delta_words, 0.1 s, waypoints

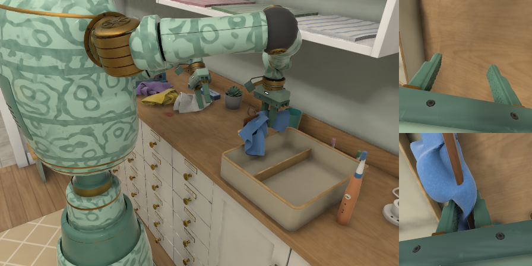R 237 461 903, 0 100 0, -57 0 82, 20. L 34 489 1104, 24 78 -57, -30 62 73, 70. Base. Camera 600, 2 49 87, 100 -3 0

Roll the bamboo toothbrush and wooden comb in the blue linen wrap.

R left 23 down 1 away 34 tipaway 0 close 3 L down 1 tipnear 1 B500500500
